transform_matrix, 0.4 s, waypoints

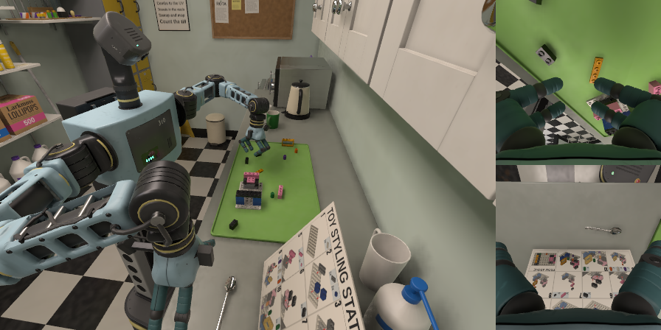R 466 -351 223, 0 0 -100, -25 97 0, 112, tips 19 -95 113, 19 94 113, -19 94 113, -19 -94 113. L 326 344 83, -4 -16 -99, 95 -30 1, 35, tips 19 26 110, 19 -25 110, -19 -25 109, -19 25 110. Base. Camera 646 -520 636, -31 77 -55, 93 37 0
right matrix: -0.967 -0.254 0.002 0.466 -0.254 0.967 0.001 -0.351 -0.003 0.001 -1.000 0.223; gripper: 0.112; thumb: 0.019 -0.095 0.113; index: 0.019 0.094 0.113; middle: -0.019 0.094 0.113; ring: -0.019 -0.094 0.113
left matrix: 0.301 0.953 -0.038 0.326 0.940 -0.304 -0.155 0.344 -0.160 0.011 -0.987 0.083; gripper: 0.035; thumb: 0.019 0.026 0.110; index: 0.019 -0.025 0.110; middle: -0.019 -0.025 0.109; ring: -0.019 0.025 0.110
base: 0.000 0.000 0.000

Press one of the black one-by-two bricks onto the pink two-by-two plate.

right matrix: -0.967 -0.254 0.003 0.466 -0.254 0.967 0.000 -0.350 -0.003 -0.001 -1.000 0.223
left matrix: 0.630 0.769 -0.112 0.294 0.756 -0.640 -0.141 0.444 -0.180 0.004 -0.984 0.059; ring: -0.019 0.025 0.109
